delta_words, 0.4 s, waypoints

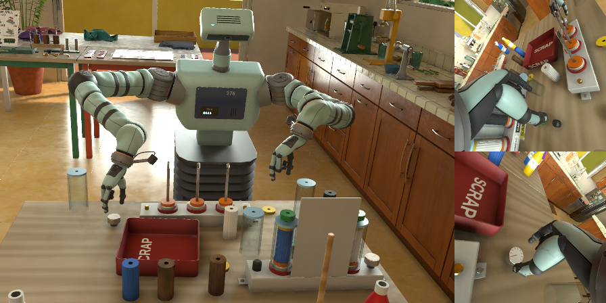R -279 654 1193, 2 100 0, -51 0 -86, 33, tips 13 8 105, 13 70 105, 5 37 62. L 186 538 1216, 0 100 0, 73 0 69, 34, tips 13 -7 104, 13 -71 106, 5 -36 62. Base. Camera 1518, 2 37 93, 100 -7 0

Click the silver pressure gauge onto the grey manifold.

R left 1 down 10 cw 1 tipleft 1t500500500i500500500m499500500 L right 0 open 1i500500500m500500500 B500500500
